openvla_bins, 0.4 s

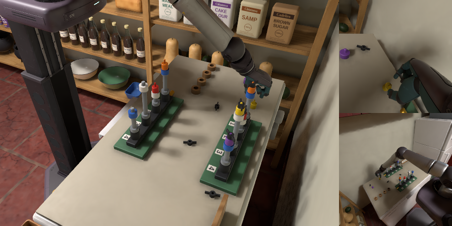R 318 -65 1091, 2 75 66, 100 -7 4, 18, tips 15 23 124, 15 69 125, 7 44 74, -10 40 66, -21 39 60. Base. Camera 739, 0 -75 -66

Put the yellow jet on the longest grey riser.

127 135 133 128 128 128 48 128 128 128 128 128 128 128 128 128 128 128 128 128 128 128 128 128 128
